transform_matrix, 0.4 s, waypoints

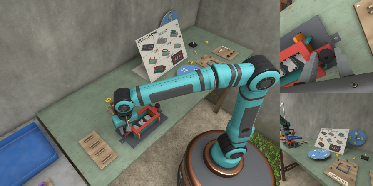R 453 513 76, 0 0 -100, 26 97 0, 33. Camera 16 838 910, 50 -48 -72, -68 -73 1
matrix: -0.965 0.262 -0.002 0.453 0.262 0.965 0.001 0.513 0.002 0.001 -1.000 0.076; gripper: 0.033

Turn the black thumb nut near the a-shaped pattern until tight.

matrix: -0.765 -0.644 0.000 0.453 -0.644 0.765 0.000 0.512 0.000 0.000 -1.000 0.075
